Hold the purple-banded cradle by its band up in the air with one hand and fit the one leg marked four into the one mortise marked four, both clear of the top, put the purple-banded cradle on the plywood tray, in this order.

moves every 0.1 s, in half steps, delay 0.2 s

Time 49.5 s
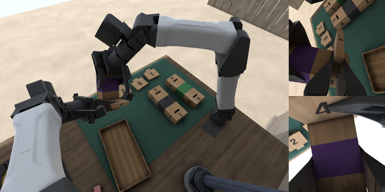C554 R471602338439579505428447454070 L482604321556554563500576435011

R479496519 L519486491
hold
hold
R485486508502504509500 L506496497497500494500
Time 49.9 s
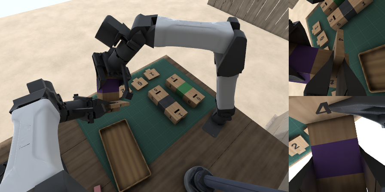C554 R471604339440580502427447457070 L483604321559555559501573431011

R490484498498502507500 L499502501497496500515
R490484498 L499504501
L500502500499498501500
R487484501 L500500500
R487484501500500508500 L496498496
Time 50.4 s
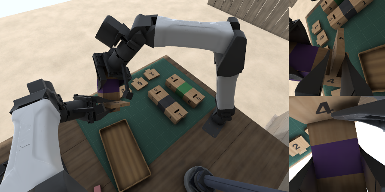C554 R471603338441580501427447457070 L483605321558556559501572431026

L480484478
L457470458500500503500
L419462449504496510500
R486484494498500507500 L389462449509490519500
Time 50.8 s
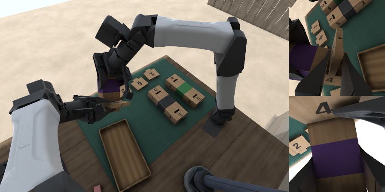C554 R471604339441581502427447457070 L481604319558556559501572430026

R492496470490496501500 L370470458513482529500
R497510443479494492500 L363480462512476535500
R506526411467490481500 L374486465510476534500
R513532389459488472500 L397490469506480530500
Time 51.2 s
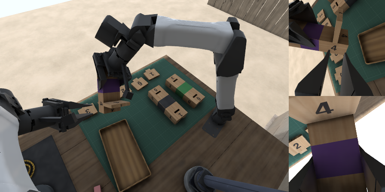C554 R472604337442581501426448457070 L463597310547559565497575434026

R523532377455488465500 L423492478504484523500
R532524371454488461500 L447494486503490516500
R541518369453492456500 L469496493501494510500
R545514371454494452500
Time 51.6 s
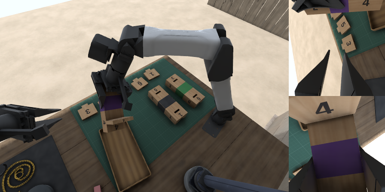C554 R476612319459589479419454462070 L443595305526563573492577437026

R549518375457496447500
R551526387462496443500
R537540421474494453500
R521552454485494468500
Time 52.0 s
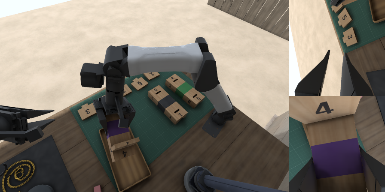C554 R484617297489589455409473468070 L440594304522563574491577437026

R508548479492496483500
R506532486493496490500
R505512490
R503500492
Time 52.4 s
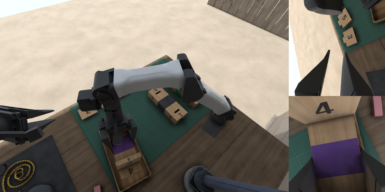C554 R489628287511585448406492466070 L440594304522563574491577437026

hold
hold
R506506489493500495500
R506524486495500491500
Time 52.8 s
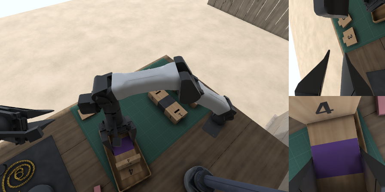C554 R489631287513585449406493465070 L440594304522563574491577437026

R506534489496500493500
R505536490497500494500
R503530494
R502524496
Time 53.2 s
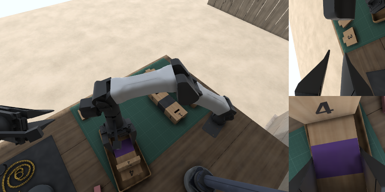C554 R490637287515585450407496465070 L440594304522563574491577437026

R503516494
R503512494496500496500
R503506494497500497500
hold
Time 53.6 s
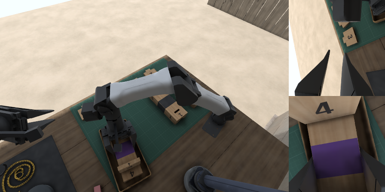C554 R490642287516585450407497465070 L440594304522563574491577437026

hold
hold
R499502499499500501510
hold
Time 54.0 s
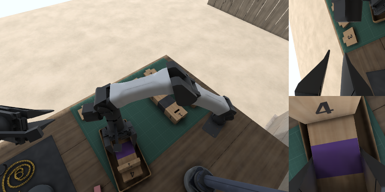C554 R490643286517584449406498465070 L440594304522563574491577437026

R499500499
R497490503500500503500
R494476508498502504500
R489452515498504507500
R486432523498506510500
